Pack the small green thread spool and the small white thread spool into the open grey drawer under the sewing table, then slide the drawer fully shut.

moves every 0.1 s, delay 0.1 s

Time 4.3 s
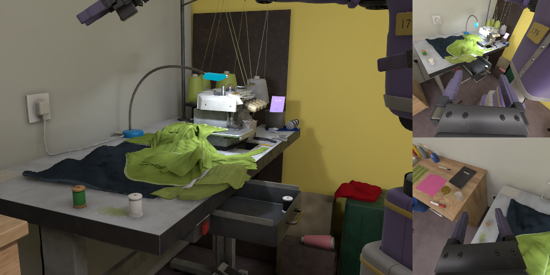C512 R441487449416553489487500599050e533464476 L569505393467517593594495535068e639509358

R503525501e498525500 L501525501e498522500
R503525500e498526499 L501525501e498522501
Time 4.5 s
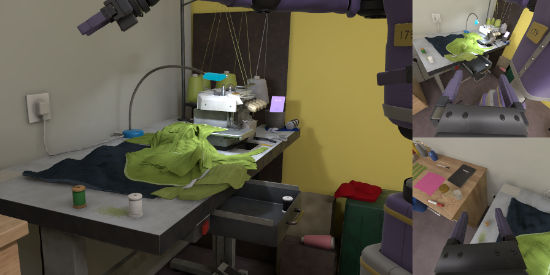C512 R441492449416553489487500599050e532469477 L569510393467517593594495535068e639513358

R503521500e498523499 L501521501e497520500
R503519501e498521499 L502519500e497519499
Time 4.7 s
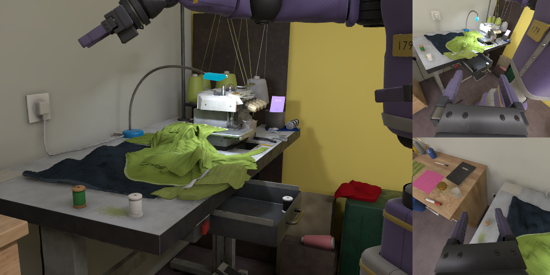C512 R441498448416553489487500599050e532475478 L569515393467517593594495535068e639518358

R503519501e498521499 L502519500e497520499
R503519501e498521499 L501518501e497520498
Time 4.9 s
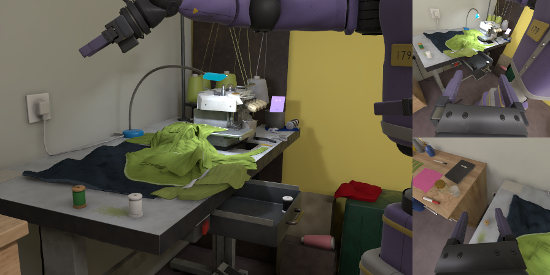C512 R441502449416553489487500599050e532479479 L569520393467517593594495535068e639522358

R502519501e498522499 L501519501e497520498
R502520501e497523499 L501521500e497521499
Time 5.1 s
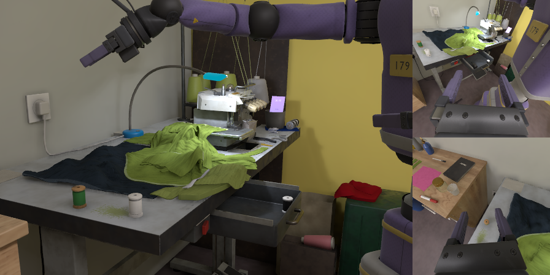C512 R441507449416553489487500599050e531484479 L569524393467517593594495535068e639527358

R503520500e497523499 L501520500e497521499
R503520500e497523499 L501520501e497521499
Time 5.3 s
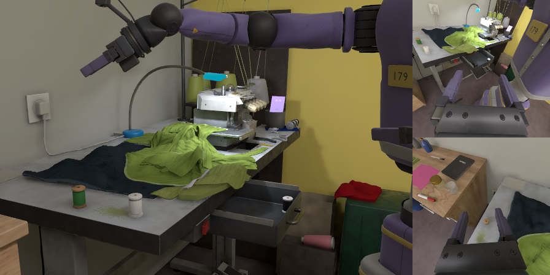C512 R441511449416553489487500599050e531489480 L569529393467517593594495535068e639531358

R502520500e497522499 L501519501e497520499
R502519501e497522499 L501519500e497520499
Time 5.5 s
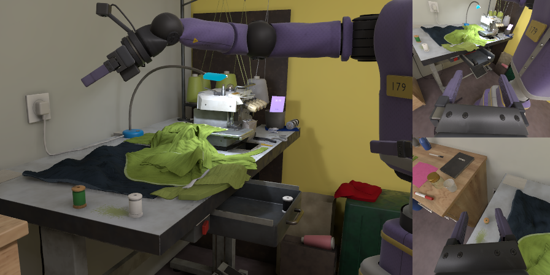C512 R441516448416553489487500599050e530494481 L569533393467517593594495535068e639536359

R502518501e497522499 L502518500e497520499
R502520501e497523499 L502520500e498520499
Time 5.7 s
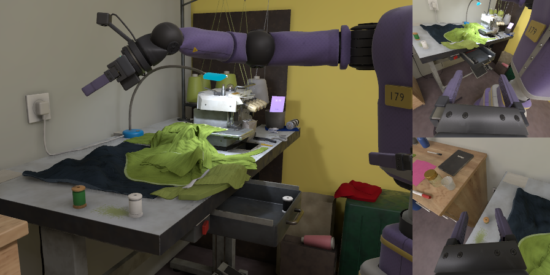C512 R441520449416553489487500599050e530498481 L569538393467517593594495535068e639540359

R502519500e497522499 L501520501e497520499
R502518500e497521499 L501518501e497520499
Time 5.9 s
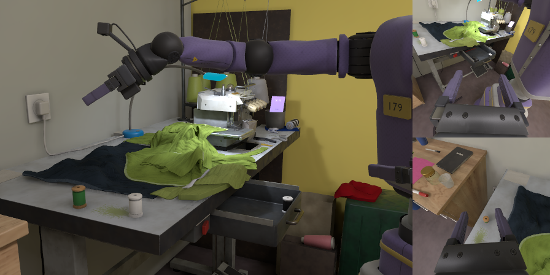C512 R441525449416553489487500599050e529503482 L569542393467517593594495535068e639545359

R502519501e497522499 L501519500e497520499
R502519501e497522499 L501519500e497520499
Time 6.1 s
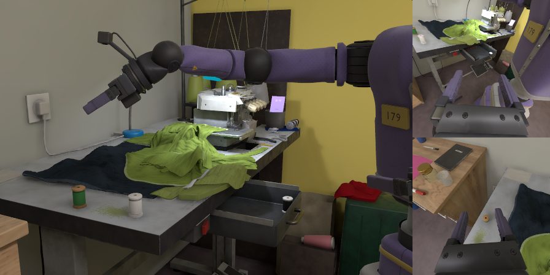C512 R441529449416553489487500599050e529508483 L569546393466517593594495535068e639549359

R502519500e497522499 L501519500e497520499
R502518500e497523499 L502519501e498520499
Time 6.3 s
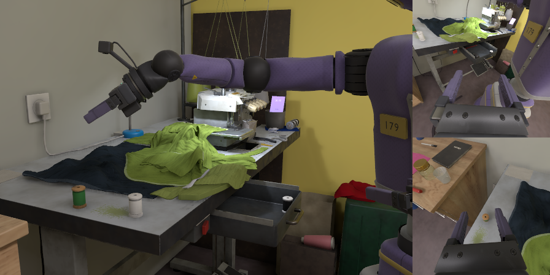C512 R441534449416553489487500599050e529513484 L569551393466517593594495535068e639553359

R502520500e497524499 L502520501e498521499
R502521501e497524499 L501521500e497522499
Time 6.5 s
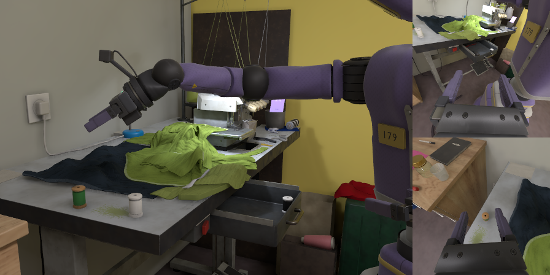C512 R441538449416553489487500599050e528518484 L569555393467517593594495535068e639558359

R502519501e497524499 L501520500e497521499
R502518501e497524499 L501519500500500500500e497521500
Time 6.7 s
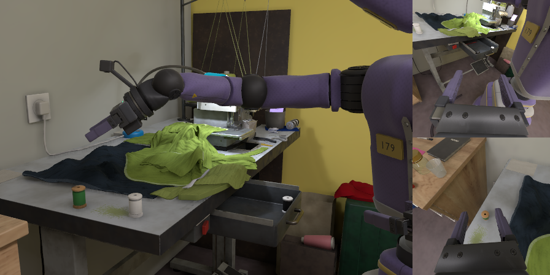C512 R441543449416553489487500599050e527523485 L569560393467517593594495535068e639562359

R502518500e496523499 L501518500e497520500
R502518500e496523499 L501518501e497520500
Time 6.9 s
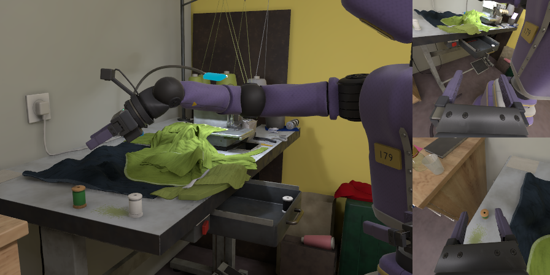C512 R441547449416553489487500599050e527528486 L569564393467517593594495535068e639567360

R502516500e496523499 L501517501e497520499
R502513500e496522499 L502514500e497520498
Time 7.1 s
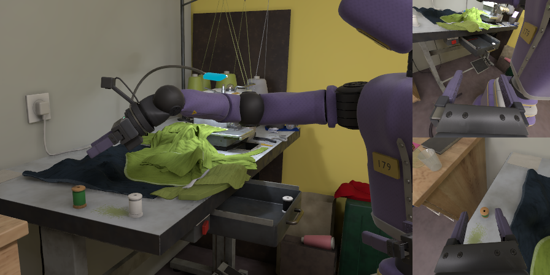C512 R441551449416553489487500599050e526533486 L569568393467517593594495535068e639571360

R501509501e497517498 L502510500e497516498
R501504501e498511497 L501505500e497509499
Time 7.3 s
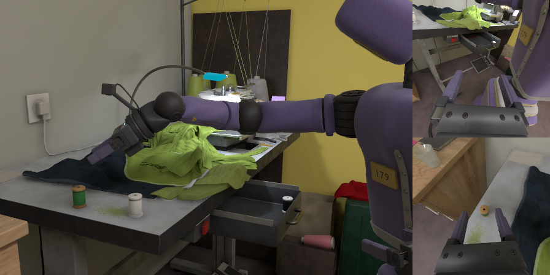C512 R441554449416553489487500599050e526538487 L569571393466517593594495535068e639575360

R502500500e499505497 Le497503500
hold
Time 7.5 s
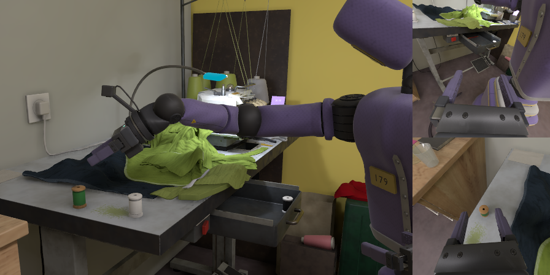C512 R441554449416553489487500599050e525541487 L569572393466517593594495535068e639577360

hold
hold
hold
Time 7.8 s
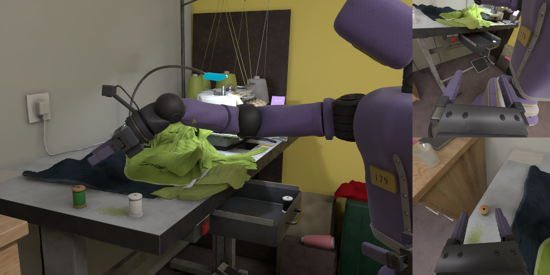C512 R441554449416553489487500599050e525541487 L569572393466517593594495535068e639577360

R497508500
R492517500
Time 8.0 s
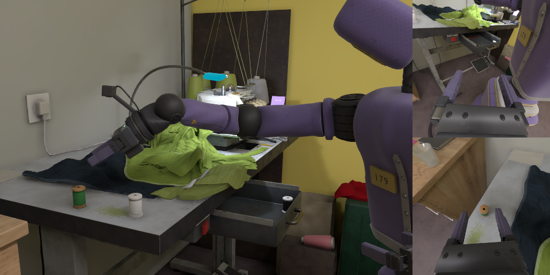C512 R441554449416553489487500599050e525541487 L569572393466517593594495535068e639578360

R487525501
R485528501
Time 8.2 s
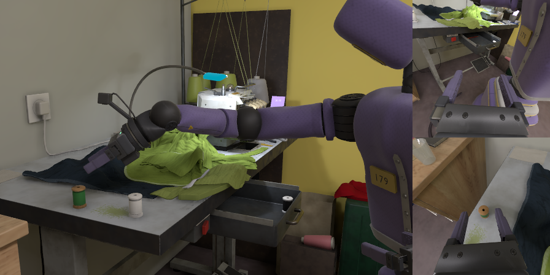C512 R438559448416553489487500599050e525542485 L569572393467517593594495535068e639578360

R487525500
R491520500
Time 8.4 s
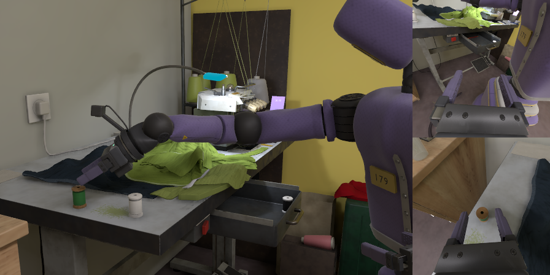C512 R434566449416553489487500599050e524544481 L569572393467517593594495535068e638578360

R493516500
R495511500
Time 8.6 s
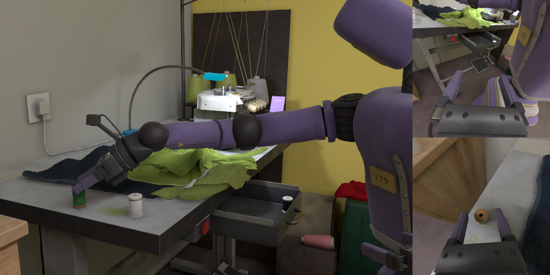C512 R432570449416553489487500599050e524545477 L569572393467517593594495535068e639578360

R499505500
hold
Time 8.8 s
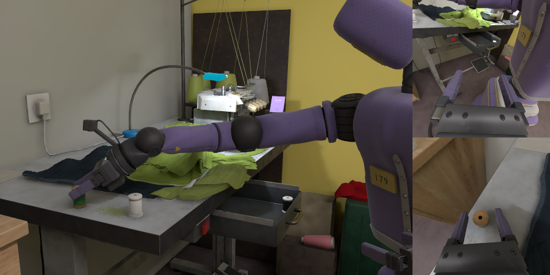C512 R430572448416553489486500599050e523546474 L569572393467517593594495535068e639578360

R503500501
hold
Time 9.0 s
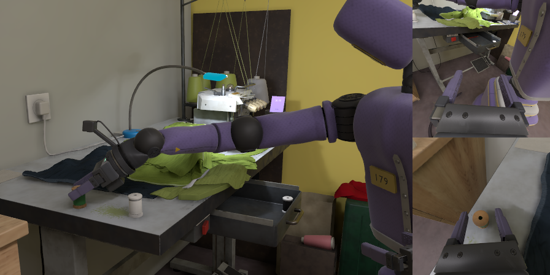C512 R430572448416553489487500599050e523546473 L569572393467517593594495535068e639578360

R503499501500500500460
R503499500500500500460
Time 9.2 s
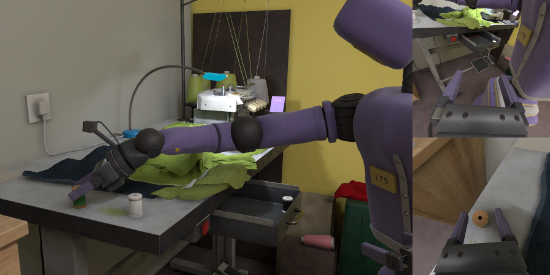C512 R430572448416553489487500599050e523546473 L569572393467517593594495535068e639578360

R503499500499500500460
R503499500499500500460
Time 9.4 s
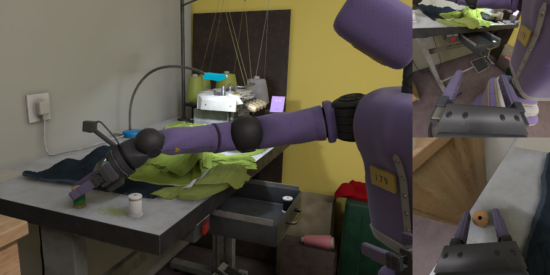C512 R430572448416553489487500599034e523546473 L569572393467517593594495535068e639578360

R503499501
hold
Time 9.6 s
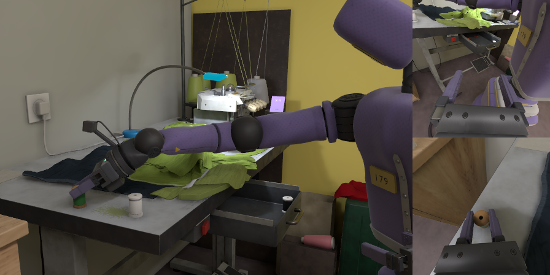C512 R430572448416553488487501599026e523546473 L569572393467517593594495535068e639578360

R504497501
R506488501
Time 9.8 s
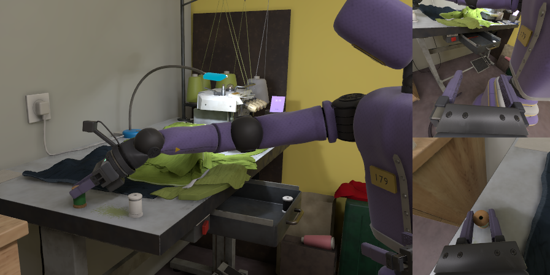C512 R430572448416553488487501599026e523546474 L569572393467517593594495535068e639578360

R509479501
R510477501
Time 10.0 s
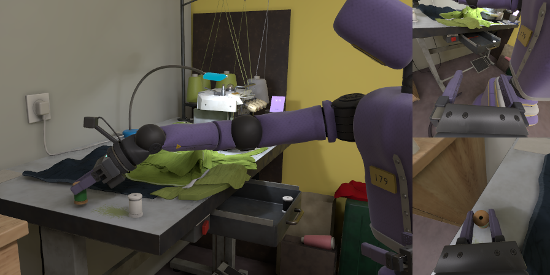C512 R431569449416553488487501599026e524545475 L569572393467517593594495535068e639578360

R509480501
R505488501
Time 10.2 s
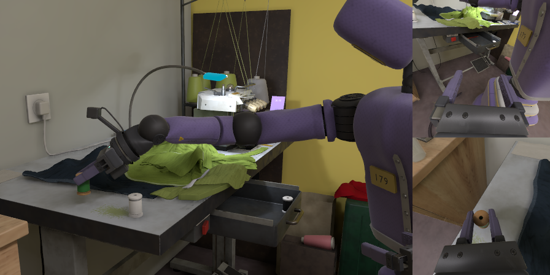C512 R433564449416553489487500599026e524544478 L569572393467517593594495535068e639578360

hold
R502499500
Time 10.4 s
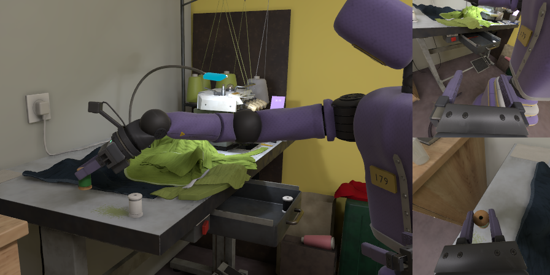C512 R434562449416553488487501599026e524543480 L569572393467517593594495535068e639578360

hold
R504499501500499500500
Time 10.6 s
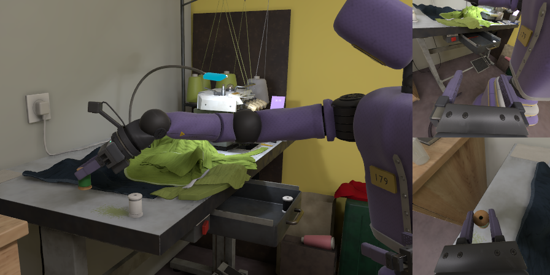C512 R434562449416553488487501599026e524543480 L569572393467517593594495535068e639578360

R515498503501496500500
R528497506501492500500
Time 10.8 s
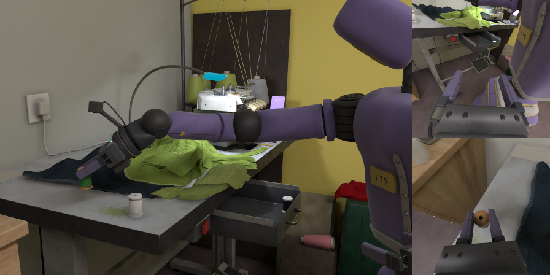C512 R435562449416553487485500599026e524543480 L569572393467517593594495535068e639578360

R540495510500487499500
R548495512500484498500
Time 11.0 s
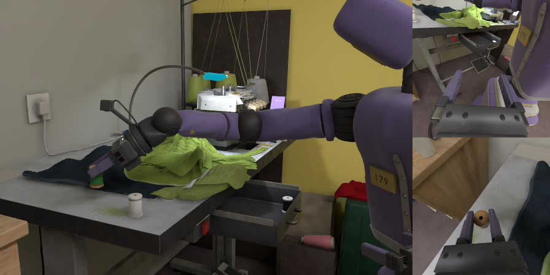C512 R442561451417553482478499598026e526544488 L569572393467517593594495535068e639578360

R552496512501483498500
R553496512501483498500
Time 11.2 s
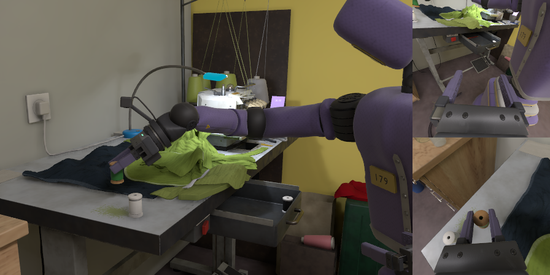C512 R452560454420554472467499594026e532544499 L569572393467517593594495535068e639578360

R553495512501483498500 L501500500
R553495512501483498500
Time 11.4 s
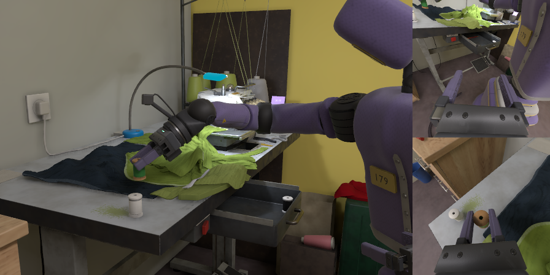C512 R464559456425555463455499589026e539543509 L569572393467517593594495535068e638578360

R553496512501483498500
R553496512501482498500
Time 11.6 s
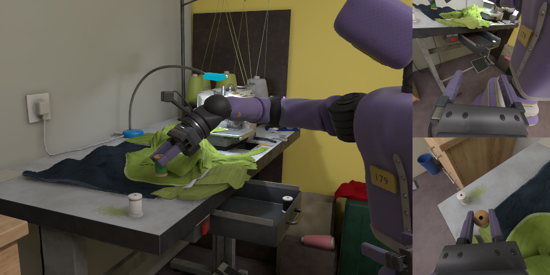C512 R475558459431556455445499583026e547539517 L569572393467517593594495535068e638578360

R554495512501482498500
R554495512501483498500e543483514
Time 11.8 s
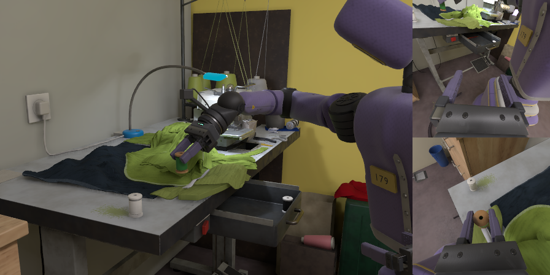C512 R487557462438557447434498575026e557535523 L569572393467517593594495535068e638578360

R553495513501483498500
R553495515501483498500
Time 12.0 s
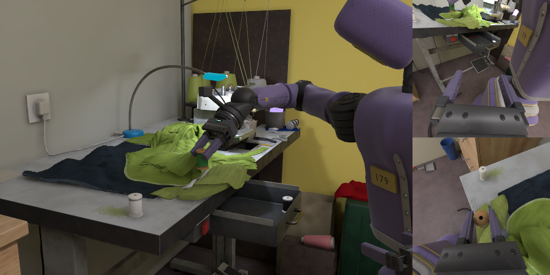C512 R499556465445558440426498567026e568530526 L569572393467517593594495535068e638578360

R553496516501483498500
R552497517501485498500
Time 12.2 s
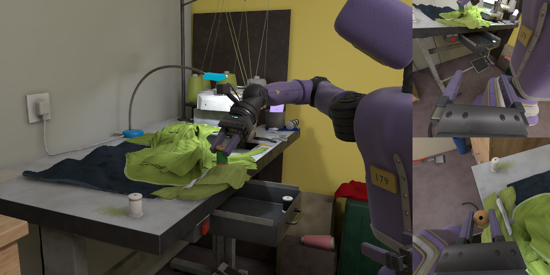C512 R510556469453559435418499557026e578528528 L569572393467517593594495535068e638578360

R550498520500490498500
R548500523500496498500e551512490
